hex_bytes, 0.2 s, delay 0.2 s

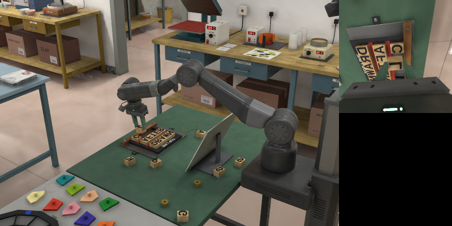R -170 941 1805, 14 99 2, -79 10 60, 41. Base. Camera 1024, -1 43 90, 100 2 0

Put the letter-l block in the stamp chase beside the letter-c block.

800800809800800800BA8800800800
